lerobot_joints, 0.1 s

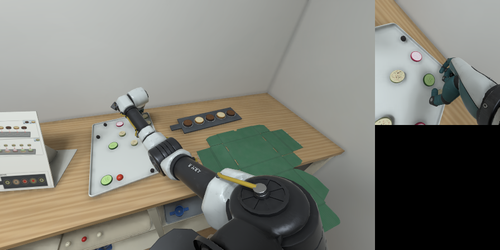R joints 56 8 50 -1 -67 10, 702 -334 51, 0 0 -100, 97 -26 0, 30, tips 16 15 107, 16 78 107, 6 44 74, -10 40 66, -21 39 59. Torso joints 338. Base. Head -46 40. Camera 73 -65 586, 50 -55 -67, -72 -69 3
{"j1.pos": 56.1, "j2.pos": 8.2, "j3.pos": 50.0, "j4.pos": -1.1, "j5.pos": -67.4, "j6.pos": 9.9, "grip.pos": 32, "thumb_x.pos": 16.1, "thumb_y.pos": 15.5, "thumb_z.pos": 107.1, "index_x.pos": 15.9, "index_y.pos": 78.3, "index_z.pos": 107.5, "middle_x.pos": 6.3, "middle_y.pos": 43.6, "middle_z.pos": 74.2, "ring_x.pos": -9.8, "ring_y.pos": 40.1, "ring_z.pos": 66.1, "little_x.pos": -21.5, "little_y.pos": 39.4, "little_z.pos": 59.2, "t1.pos": 338.1, "forward.pos": 0.0, "left.pos": 0.0, "turn_left.pos": 0.0, "pan.pos": -46.3, "tilt.pos": 40.2}

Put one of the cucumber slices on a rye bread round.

{"j1.pos": 56.4, "j2.pos": 7.4, "j3.pos": 46.9, "j4.pos": -1.5, "j5.pos": -64.1, "j6.pos": 9.8, "grip.pos": 32, "thumb_x.pos": 15.5, "thumb_y.pos": 15.1, "thumb_z.pos": 107.5, "index_x.pos": 15.6, "index_y.pos": 78.2, "index_z.pos": 107.4, "middle_x.pos": 6.3, "middle_y.pos": 43.7, "middle_z.pos": 74.0, "ring_x.pos": -9.8, "ring_y.pos": 40.0, "ring_z.pos": 66.1, "little_x.pos": -21.3, "little_y.pos": 39.4, "little_z.pos": 59.2, "t1.pos": 338.1, "forward.pos": -0.1, "left.pos": 0.1, "turn_left.pos": 0.0, "pan.pos": -46.3, "tilt.pos": 40.2}
